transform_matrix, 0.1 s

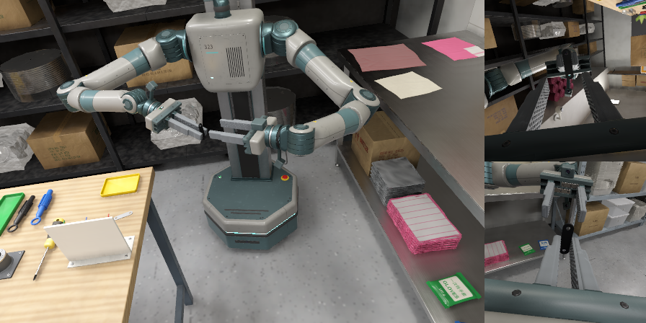R 567 -5 180, 33 90 -29, 94 -35 -1, 15. L 583 61 205, -33 -94 -6, 94 -33 0, 53. Base. Camera 1381 311 736, -76 -18 -63, -14 98 -12
right matrix: 0.109 0.938 0.329 0.567 0.270 -0.346 0.898 -0.005 0.957 -0.009 -0.291 0.180; gripper: 0.015
left matrix: 0.016 0.945 -0.327 0.583 0.056 -0.328 -0.943 0.061 -0.998 -0.004 -0.058 0.205; gripper: 0.053
base: 0.000 0.000 0.000

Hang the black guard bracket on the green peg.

right matrix: 0.180 0.888 0.423 0.596 0.292 -0.459 0.839 -0.055 0.939 -0.027 -0.342 0.171; gripper: 0.000
left matrix: 0.024 0.945 -0.328 0.599 0.057 -0.328 -0.943 0.106 -0.998 0.003 -0.062 0.209; gripper: 0.064
